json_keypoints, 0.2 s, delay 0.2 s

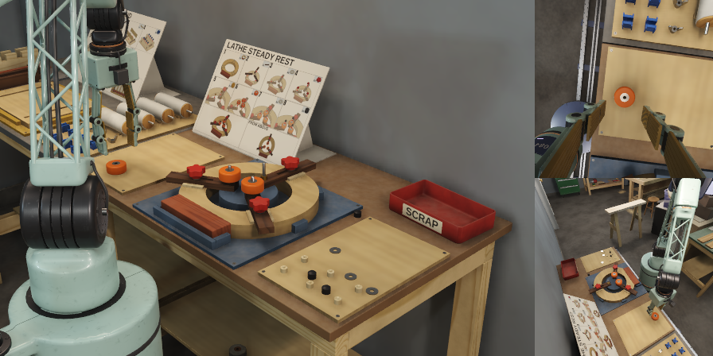R 435 -354 94, 0 0 -100, 0 -100 0, 76. Camera -1154 538 827, 67 -60 -43, -67 -74 -1
{"arm": {"points": [435.3, -353.8, 213.9, 435.2, -305.6, 94.0, 435.0, -401.5, 93.8]}}

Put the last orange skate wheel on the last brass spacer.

{"arm": {"points": [450.4, -353.4, 182.5, 450.8, -305.0, 62.7, 450.7, -400.9, 62.3]}}
